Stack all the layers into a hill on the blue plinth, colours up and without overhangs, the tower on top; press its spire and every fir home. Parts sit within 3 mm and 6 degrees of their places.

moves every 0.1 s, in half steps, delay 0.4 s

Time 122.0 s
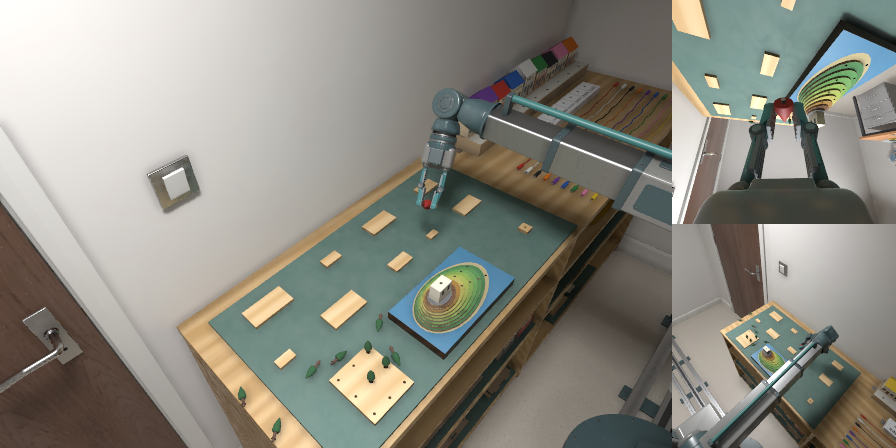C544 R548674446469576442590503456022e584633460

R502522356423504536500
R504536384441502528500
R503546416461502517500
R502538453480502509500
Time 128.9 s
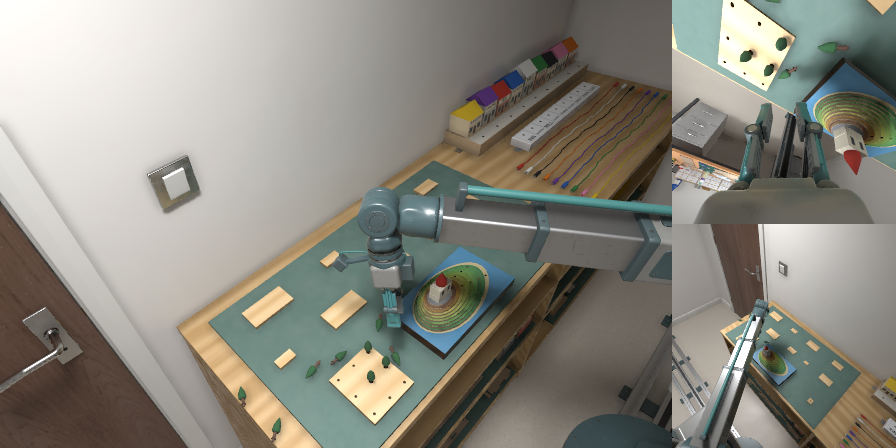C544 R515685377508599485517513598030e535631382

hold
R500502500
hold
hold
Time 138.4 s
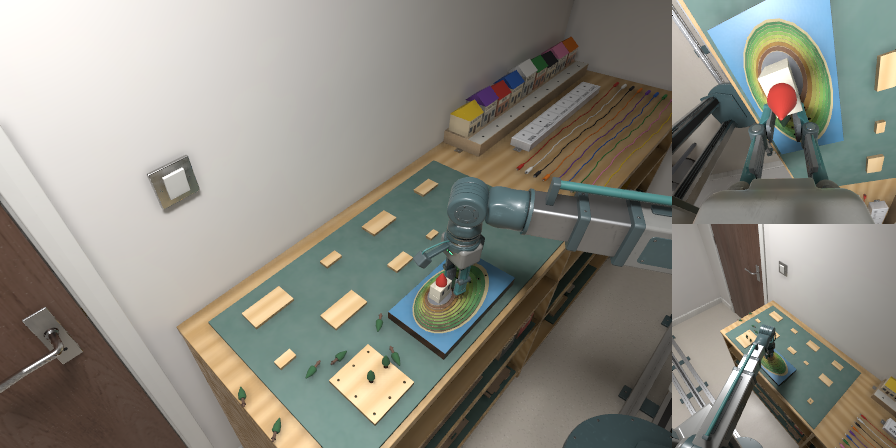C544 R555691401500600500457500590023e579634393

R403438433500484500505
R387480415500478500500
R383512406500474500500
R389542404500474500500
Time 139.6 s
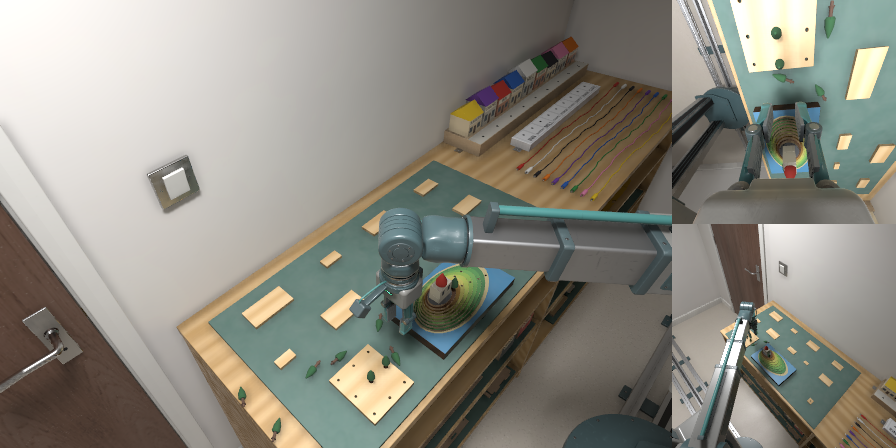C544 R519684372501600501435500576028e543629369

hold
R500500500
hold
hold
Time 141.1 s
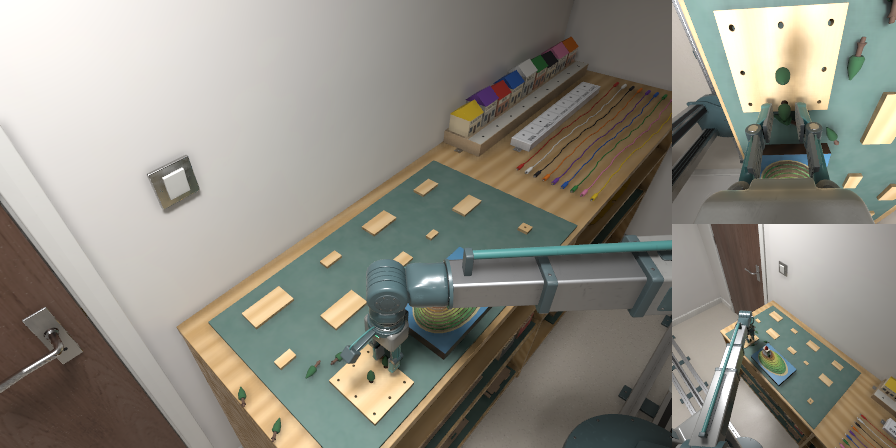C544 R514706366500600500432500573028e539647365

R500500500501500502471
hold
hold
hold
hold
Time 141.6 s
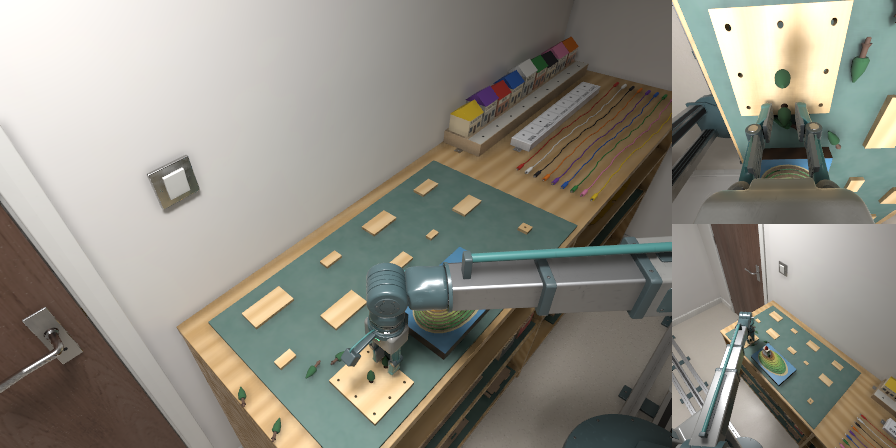C544 R514707366500600500432500573028e539648364

hold
hold
hold
R500474500
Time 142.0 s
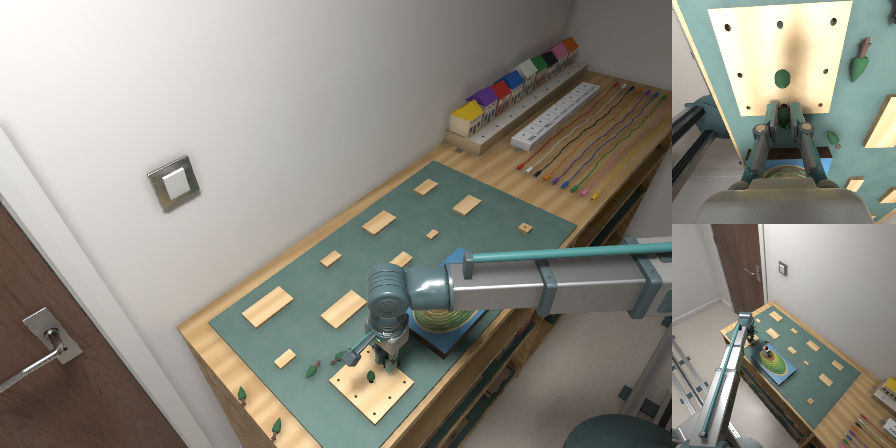C544 R514707366499600500432500573015e539648364

R501444502500498500500
R510404510500492500500
R519380521500486500500
R537368540499476498500
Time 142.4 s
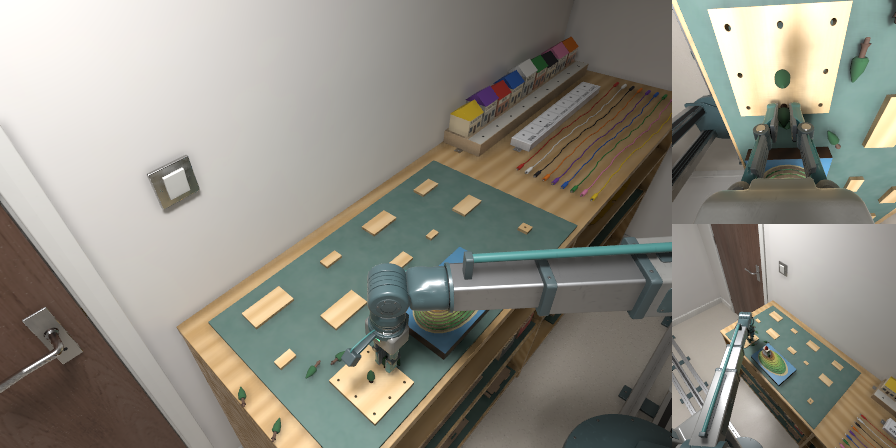C544 R514707366500600500432500573014e539648364

R554370558499466498500
R570380578500458500500
R582396592500454500500
R593418601502450499500
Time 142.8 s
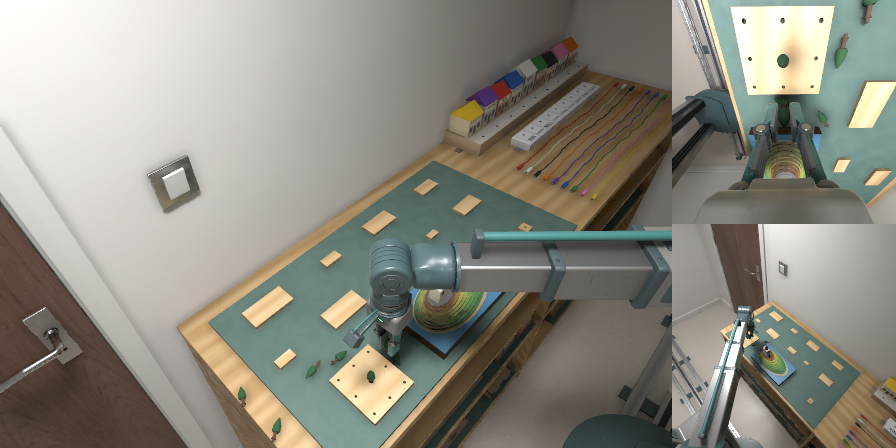C544 R516691368499600500428500570014e541637365

R600440608502448499500
R604476613502450499500
R602512612500456500500
R588562597502468499500
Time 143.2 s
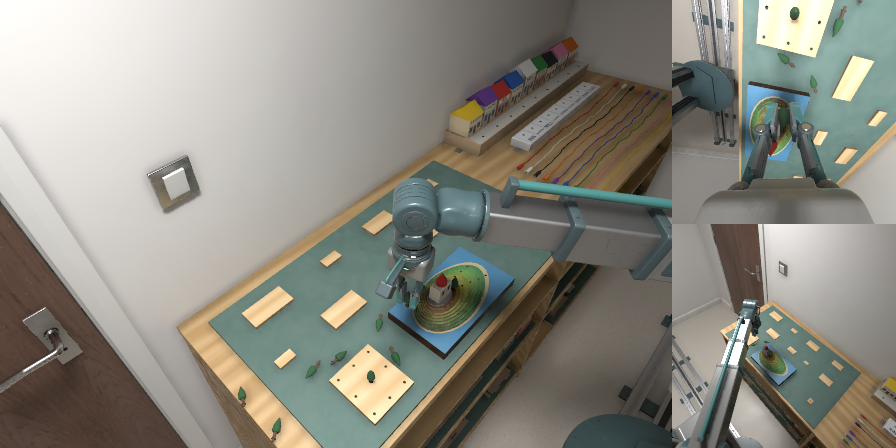C544 R530669383499600499412500547014e555616379

R570600578502482499500
R546620551
R526616528
R512580511
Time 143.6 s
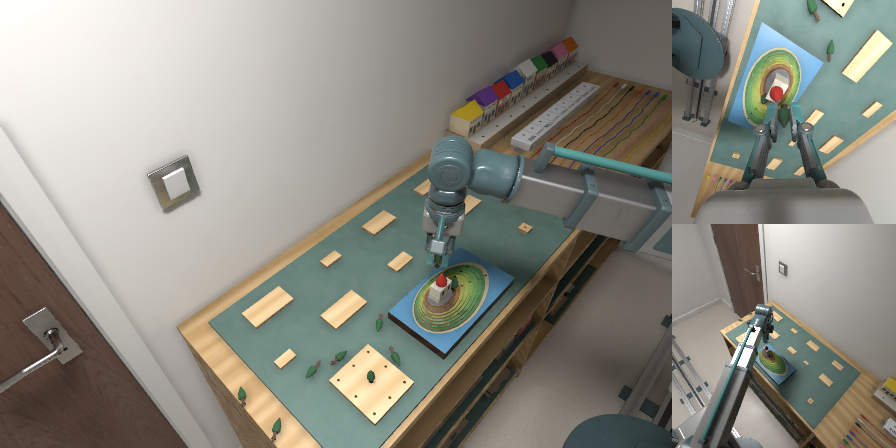C544 R547669402499600499403500522014e571616394

R505542504
hold
hold
hold
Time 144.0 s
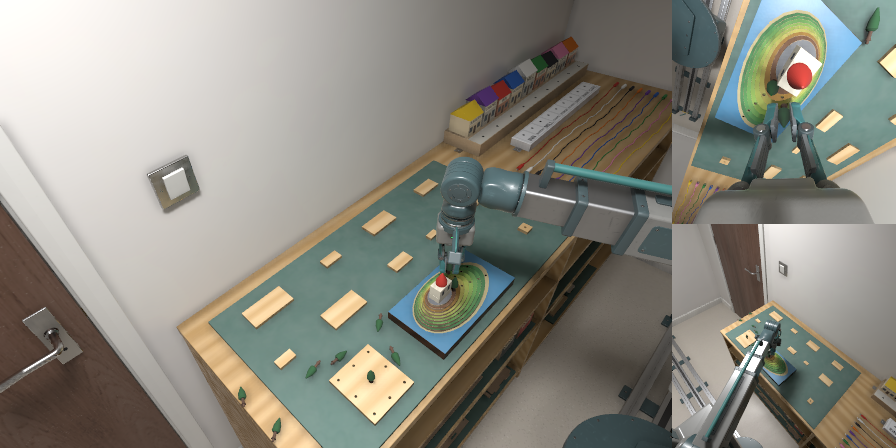C544 R553688408500600500402500519014e576632399

R500506500
R500512500
R500516500
R500516500499500498500
R500512500
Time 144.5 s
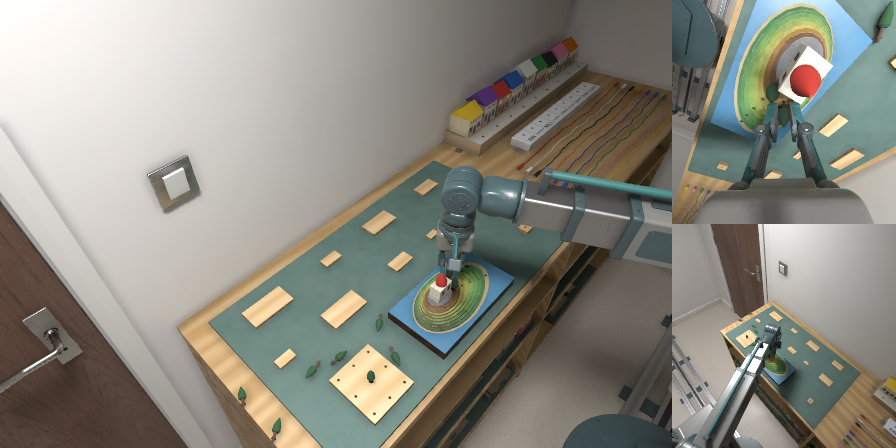C544 R554689408500600500402500519014e577634399

hold
hold
hold
R500506500
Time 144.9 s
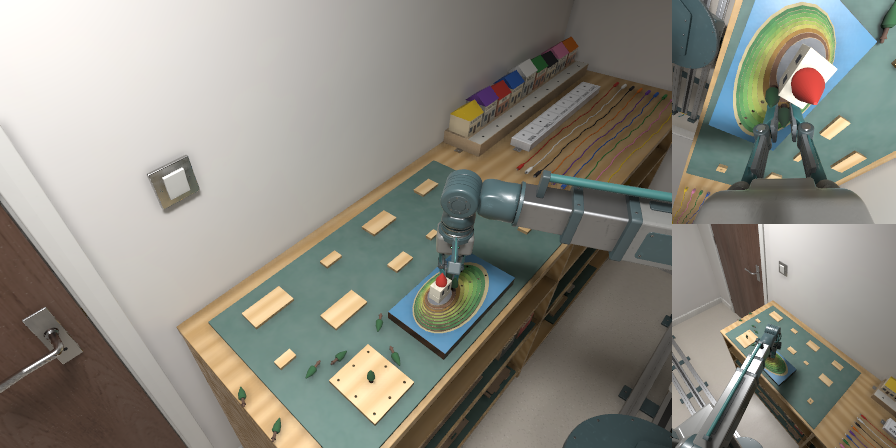C544 R554692408500600500402500519014e577635399

R500512500
R500516500
R500520500
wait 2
R500512500
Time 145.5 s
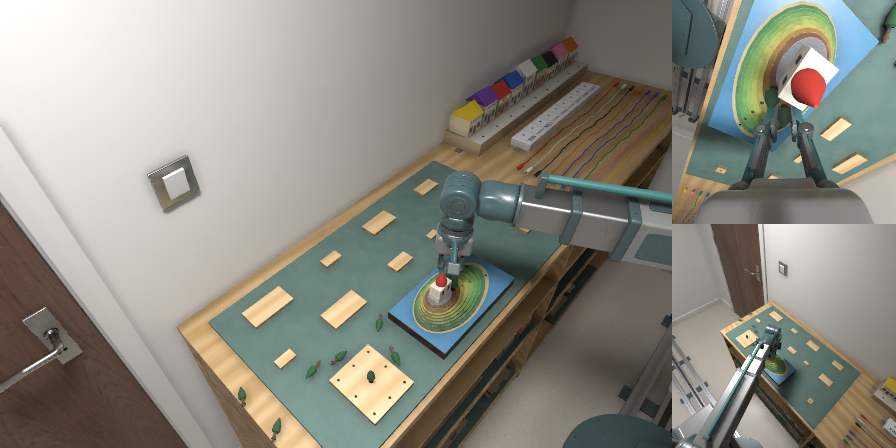C544 R554692408500600500402501519014e576636400

R500506500
R500500500
R500498500
R500496500
hold
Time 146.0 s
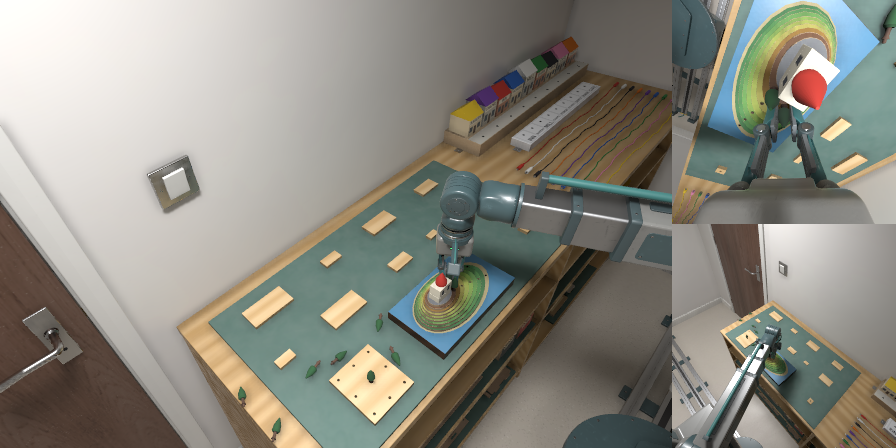C544 R554692408500600500402500519014e576636400

hold
hold
hold
R500502500
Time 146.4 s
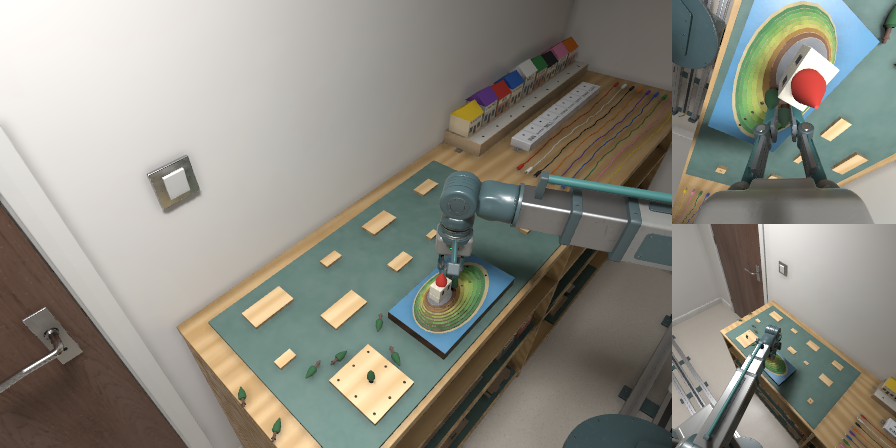C544 R554692409501600500402501519014e576636400

R500502500500500500510
R500502500500500500509
hold
hold
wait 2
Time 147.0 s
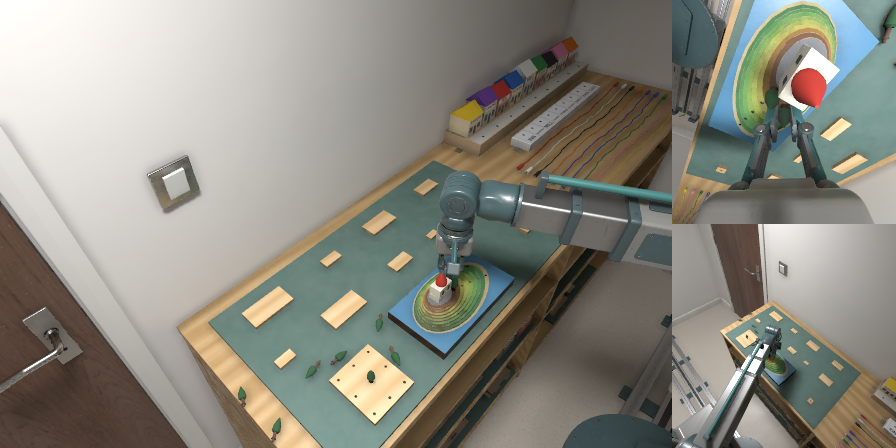C544 R554692408501600500402501519014e576636400

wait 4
R500470500
R498434497
R487392487
R474370472500502500503
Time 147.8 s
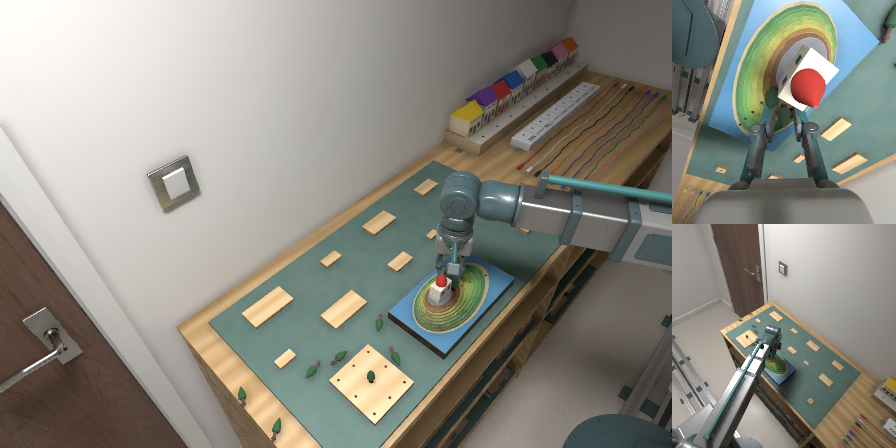C544 R554692408501600500402501519023e576636400

R449374445500512500500
R425396418500522500505
R404436394500534500500
R391474383500542500500
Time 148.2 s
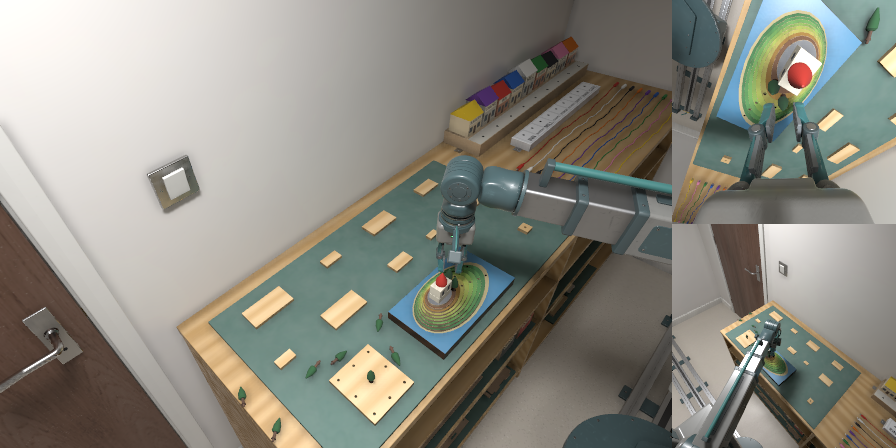C544 R552677407501600500402501519023e575623398

R386512379500546500500
R388538381499546503503
R393562384499546503500
R399580390499544503500
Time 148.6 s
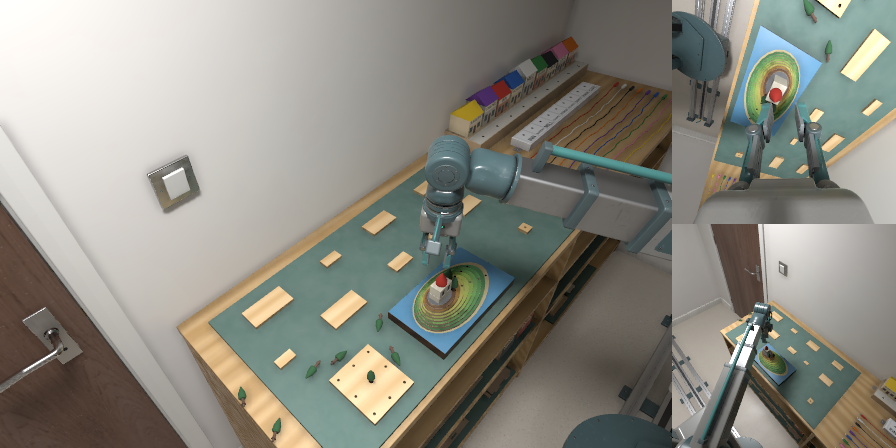C544 R537664391501600500407500536028e561612385

R408600400500542500500
R419614412500536500500
R439618435500526500500
R462608458
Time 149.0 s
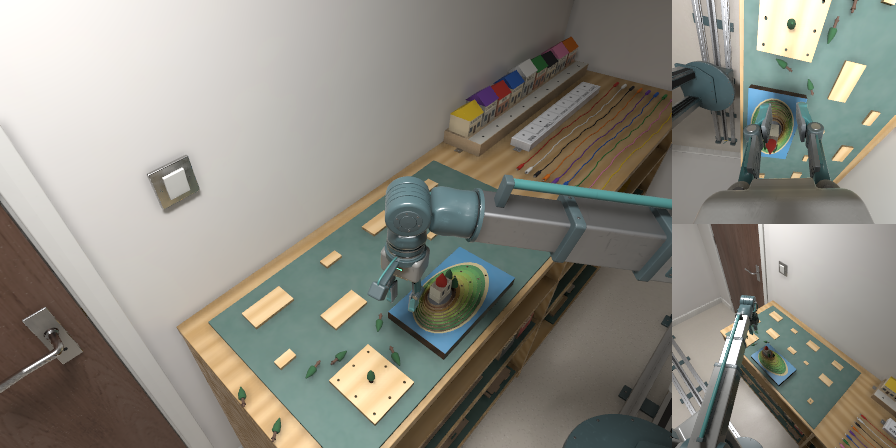C544 R519672371500600501420500559031e543619369

R481572479498506501500
R493536493
hold
hold
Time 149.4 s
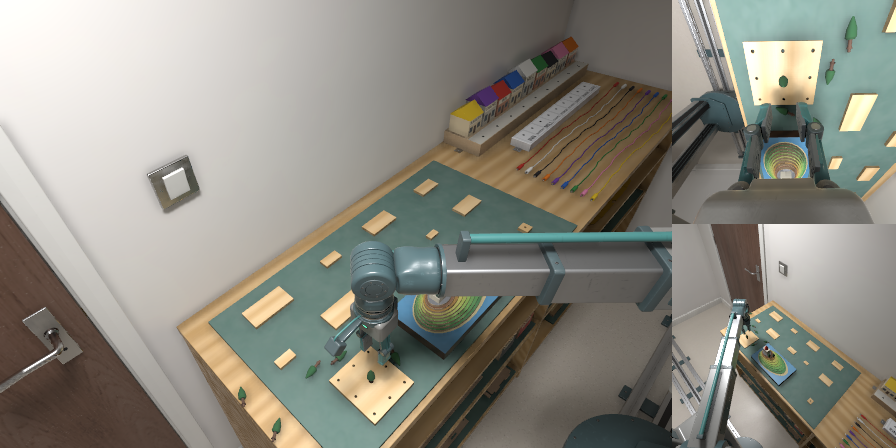C544 R507692359501600501431500572031e532635358

hold
R500516500500500500497
R500532500
R500544500
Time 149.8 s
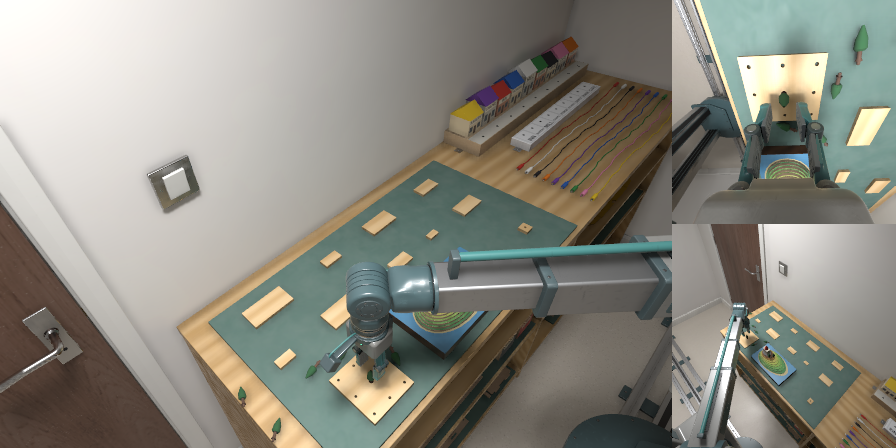C544 R506696358500600500432500573031e531639357

R500546500498500501500
R501540502
R501532502
R500518500
hold
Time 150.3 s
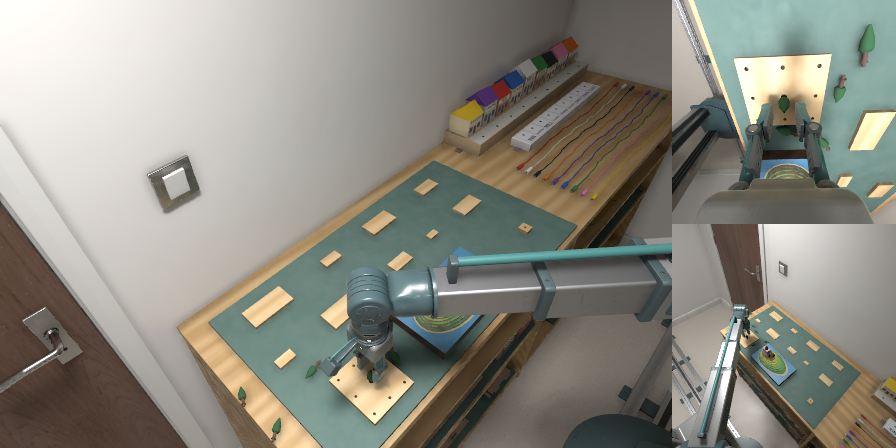C544 R506700358500600500432500573028e531643357

hold
R500500500500500500472
hold
hold
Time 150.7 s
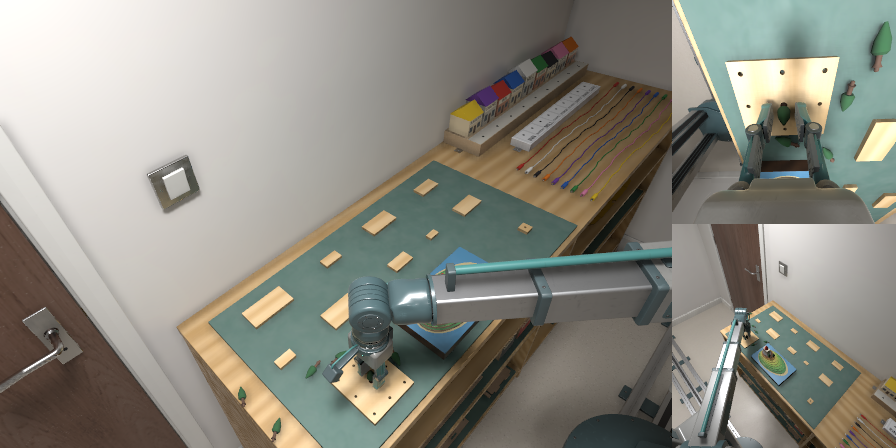C544 R506706358500600500432500573028e531648358

hold
hold
hold
hold
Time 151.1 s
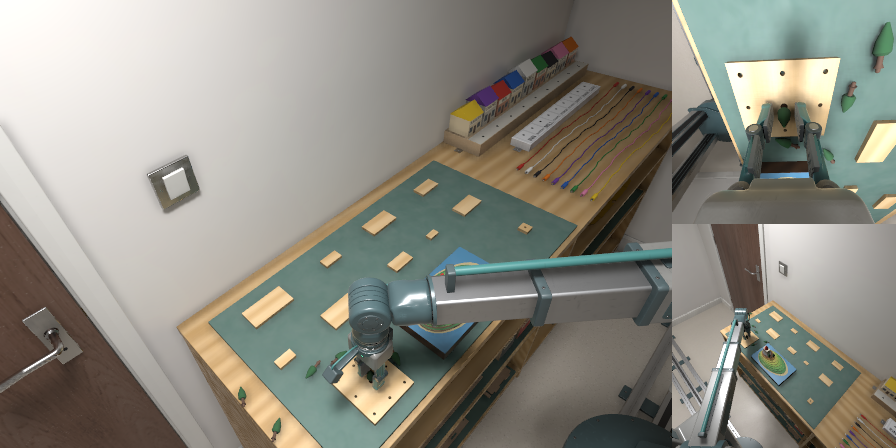C544 R506707358500600500432500573020e531648358

hold
hold
hold
R500476500
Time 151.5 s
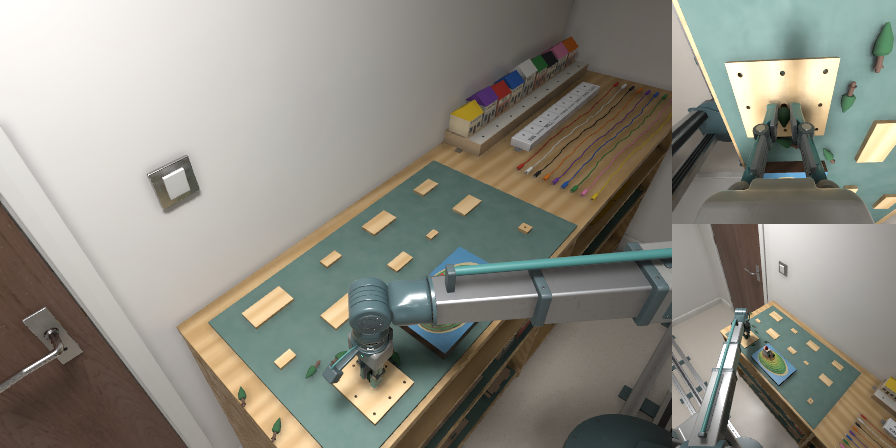C544 R506707358500600500432500573015e531648358

R501448502500502500500
R512410511500506500500
R526386521500512500500
R547376541500520500500
R566380559500526500500
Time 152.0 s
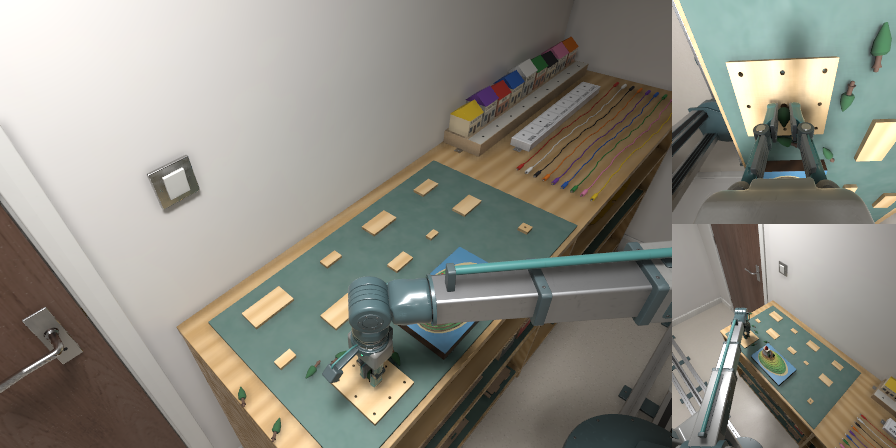C544 R506703358500600500432500573014e531645358

R584392574502530499500
R598406584502532499500
R605422591502534499500
R611438596500536500500
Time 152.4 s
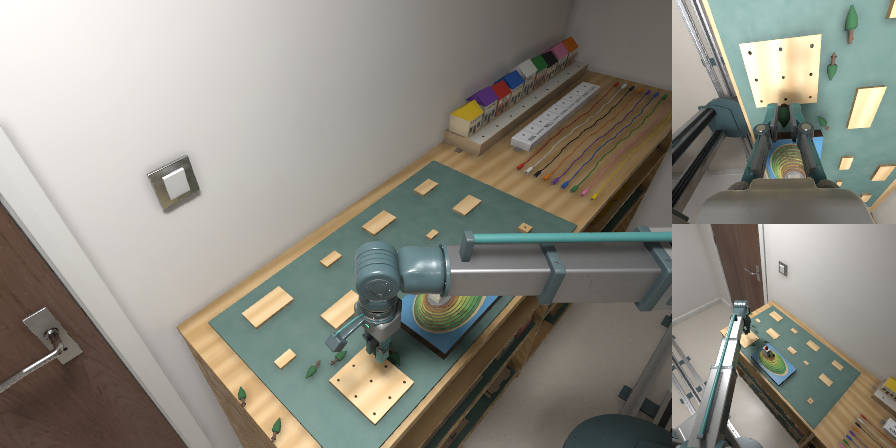C544 R512683364499600500439500579014e538628363

R615458601499536498500
R617476602501534497500
R617504602502530499500
R612532598502526499500
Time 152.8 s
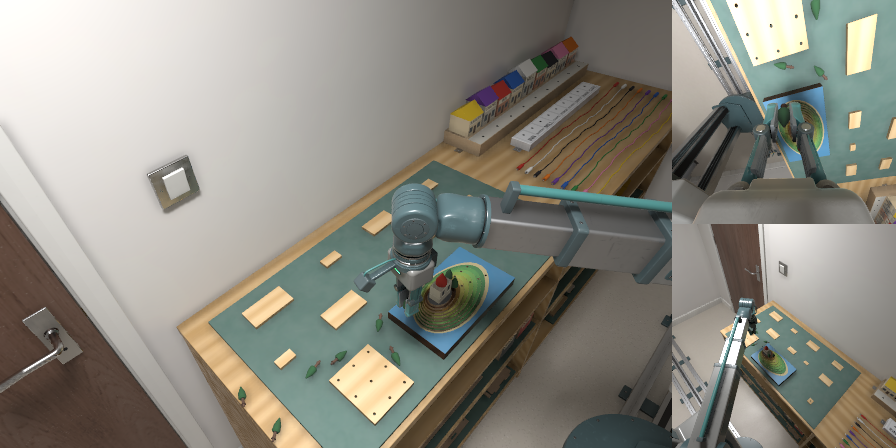C544 R530669379499600500456499590014e555616375

R599570585502518499500
R579600570
R553616546
R531610527
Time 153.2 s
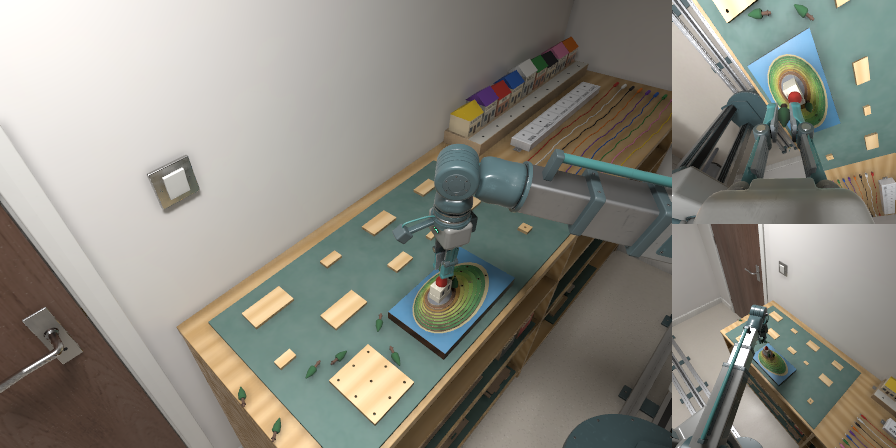C544 R547667394500600500472500596014e569614386

R513576513
hold
hold
hold
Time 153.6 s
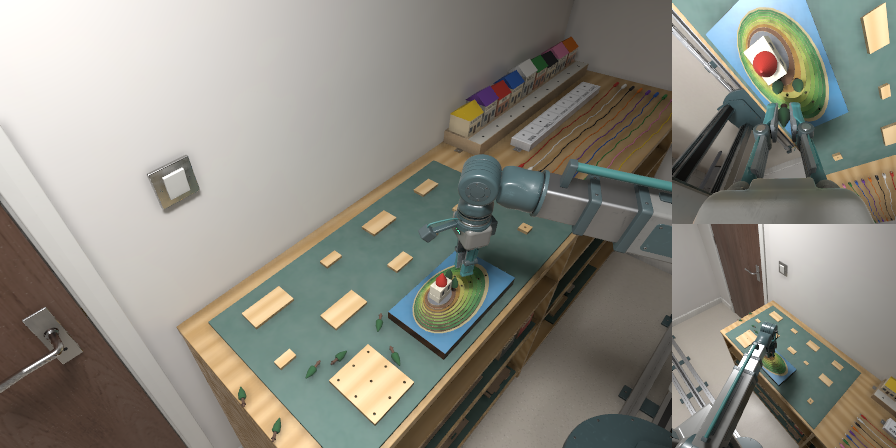C544 R561686405500600500478500597014e584630396

hold
R500508500498500501500
R500516500
R500520500
R500518500
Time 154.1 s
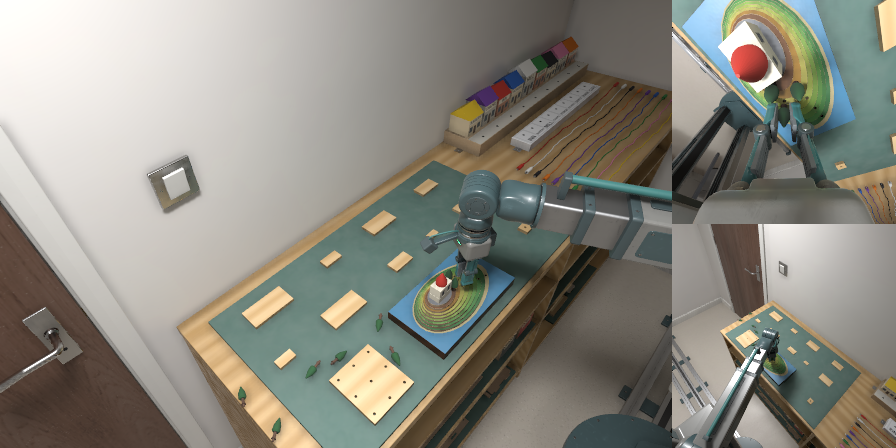C544 R561690406500600501477499597014e584634397

R500512500
R500508500
hold
hold
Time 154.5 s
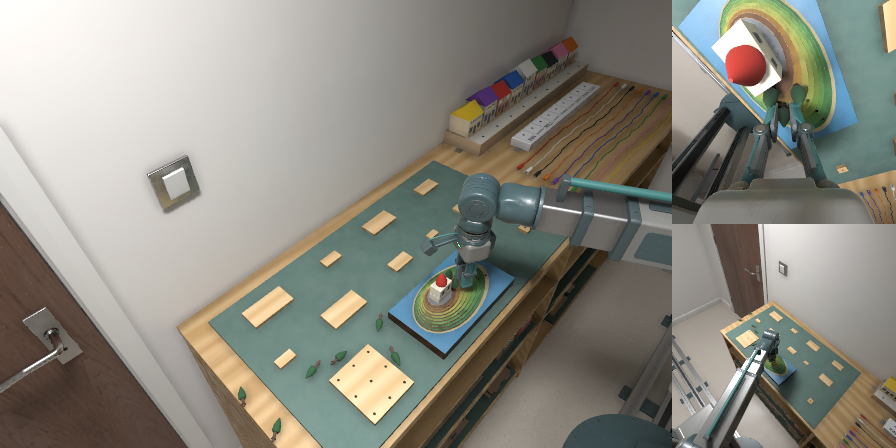C544 R561693406500600500477500597014e585636397

R498508501
R498514501
R498518501
R498522501
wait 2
R498514501
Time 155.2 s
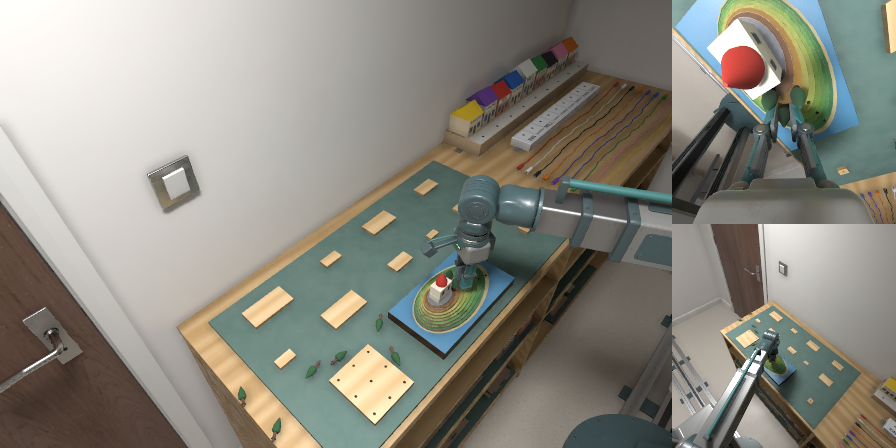C544 R561694406500600500477500597014e584637397

R498508501
R500502500
R500498500
hold
hold
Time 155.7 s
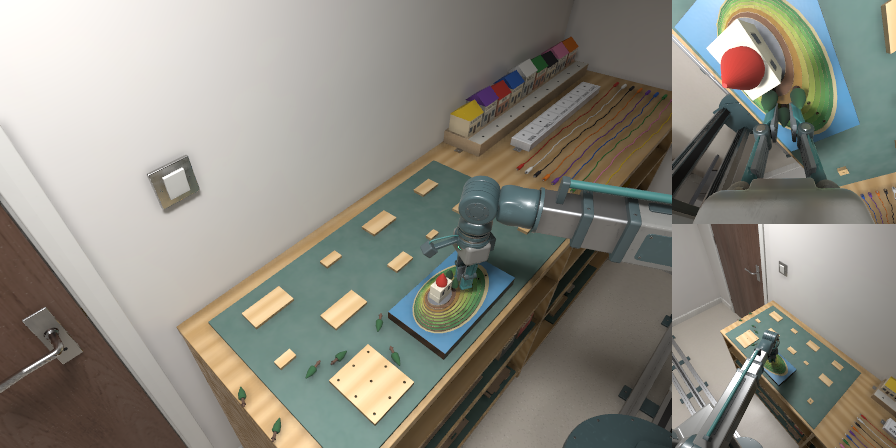C544 R561694406499600500477500597014e585637397

hold
R500498500
R500496500
hold
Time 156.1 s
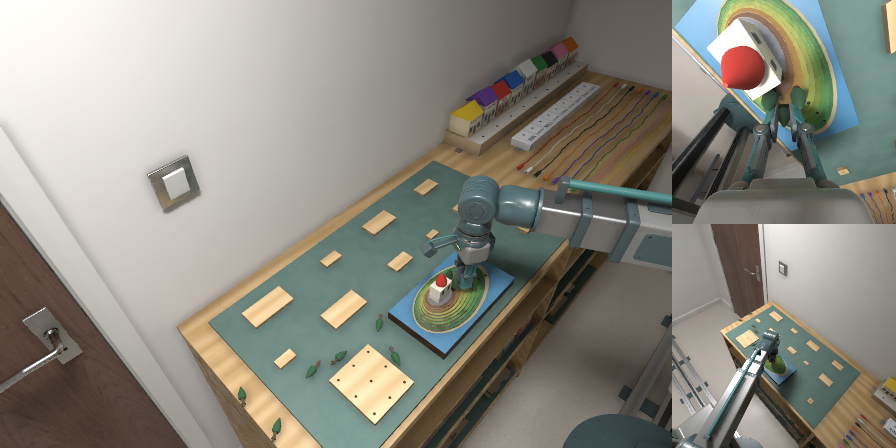C544 R561694406500600500477500597014e585637397

hold
hold
R500502500
R500502500498500501510
R500502500498500501509
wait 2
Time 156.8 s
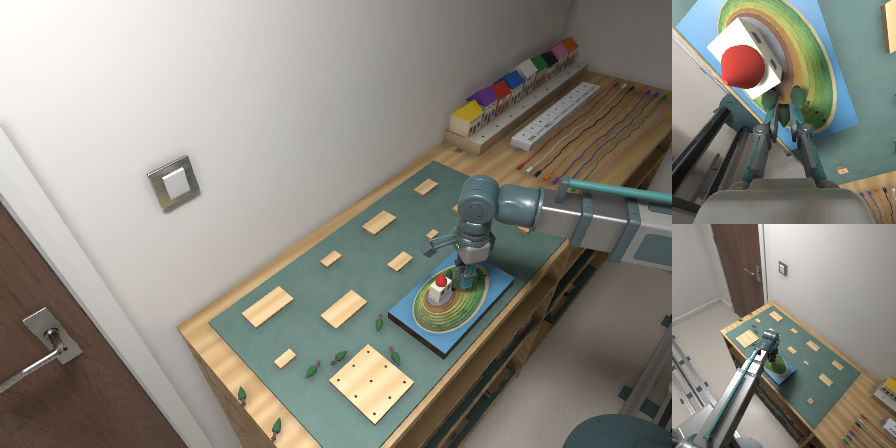C544 R561693406500600500477500597014e584637397

hold
hold
hold
hold
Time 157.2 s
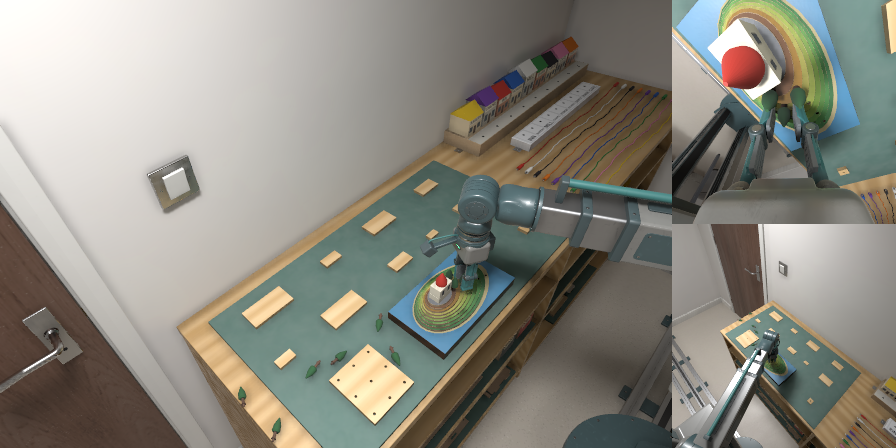C544 R561694406500600499477501597023e585637397

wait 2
R500472500
R497442499
R491402497
R478380493500506500503
R458380488500526500503
R440396483503550501500
R429430478503570501500
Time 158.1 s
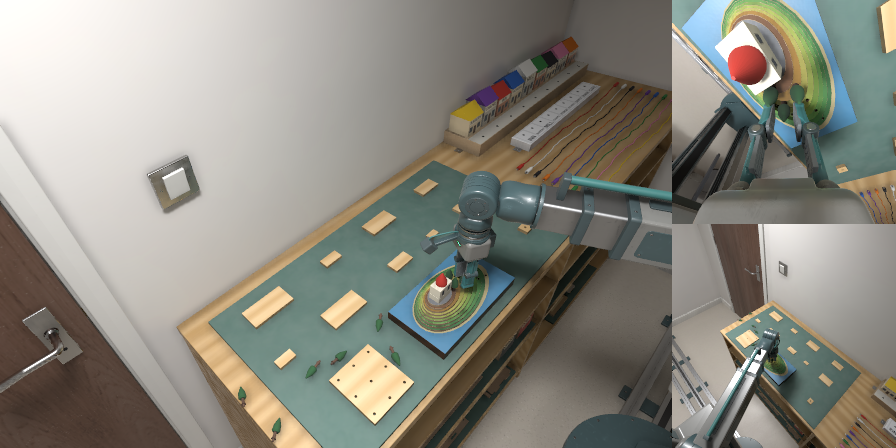C544 R561690406499600499477501597023e585634397

R427462477503582501500
R429488478501586502500
R430504479502588503500
R433516480502588503503
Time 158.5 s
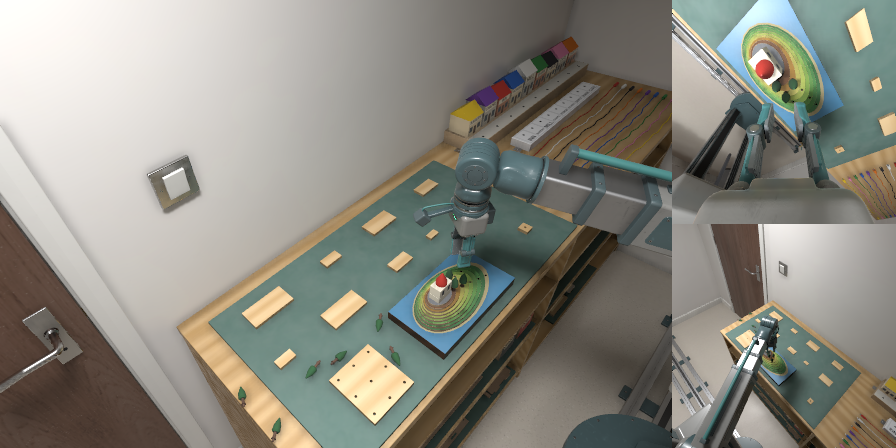C544 R554669404499600500495500600026e576615395

R436524481502588503500
R436534481502588503500
R437540482502588503504
R436548481502588503500
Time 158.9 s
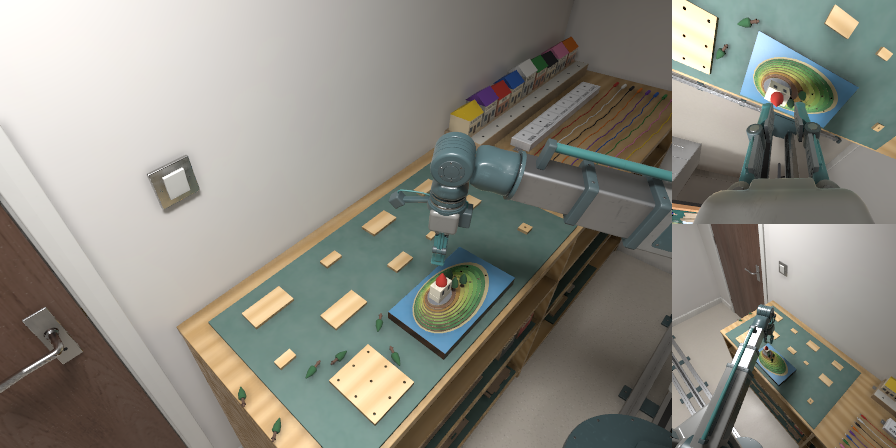C544 R542666400499600502544498590026e565614391

R437554482502588503500
R439564481502588503500
R440576483502588503500
R440594483502586503500
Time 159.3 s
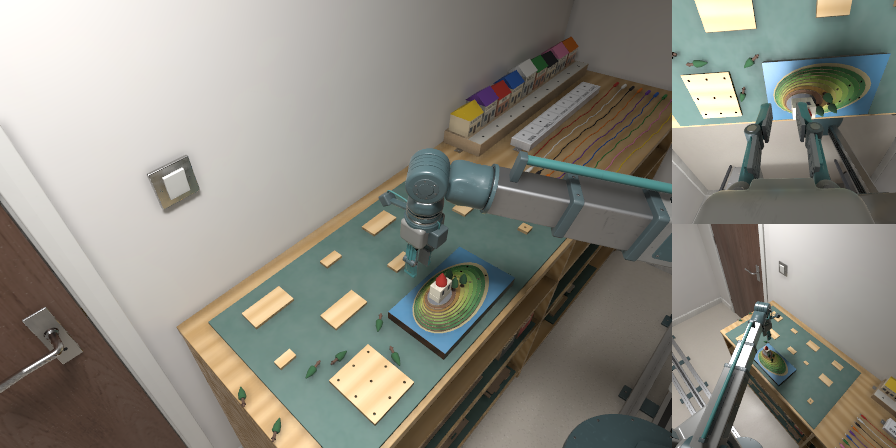C544 R531672397499600505583498556030e554619388

R444610485502582503500
R458614488501560502500
R473604492501534502500
R486570497500514500500
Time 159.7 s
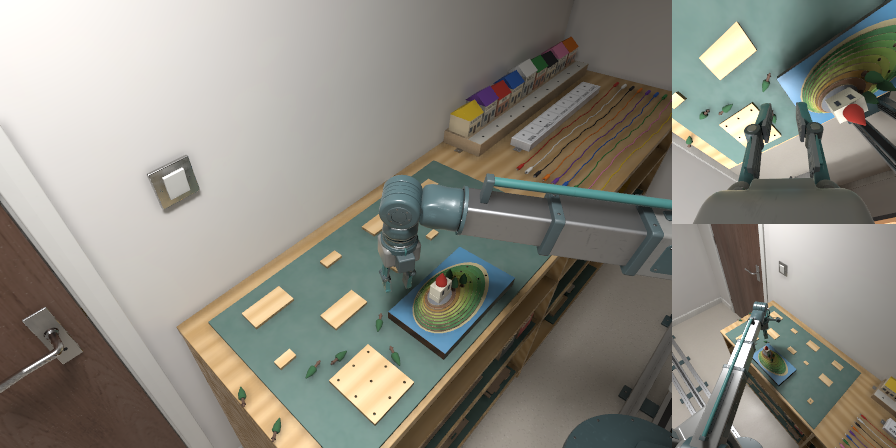C544 R520683394500600506600499508030e543630385

hold
R500510500
hold
hold
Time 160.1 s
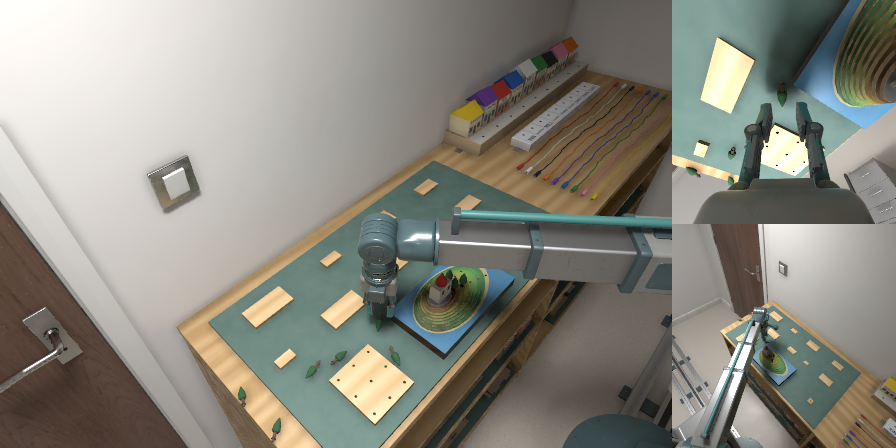C544 R513702392502600507597500475030e536645384

hold
R500516500500498500497
R499532498
R499540498498498501500
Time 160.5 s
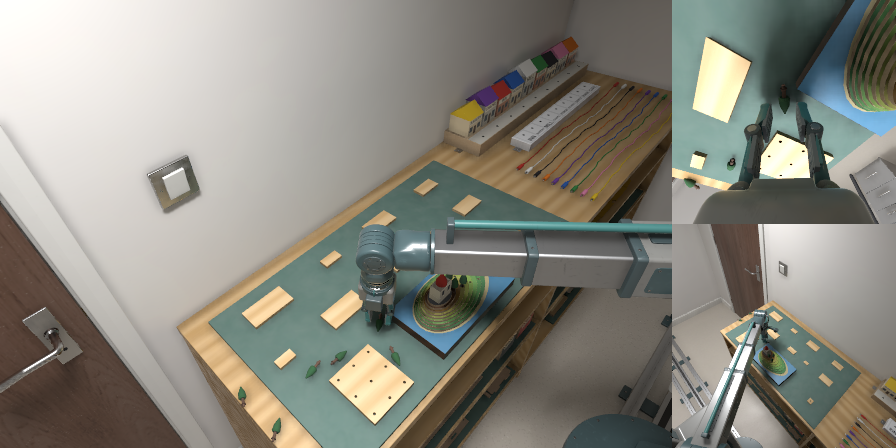C544 R513705392502600507597500474030e536646384

R500534500
R500520500
hold
R500504500
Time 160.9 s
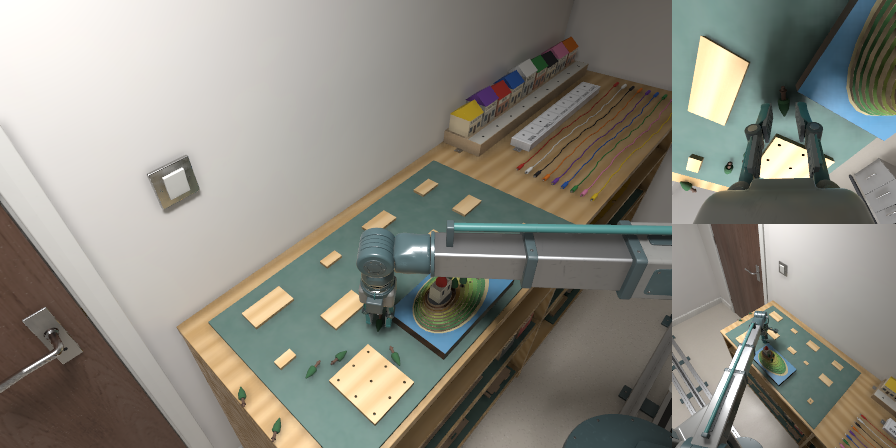C544 R513708392502600507597500475027e536648384

R500502500501500502473
hold
hold
hold
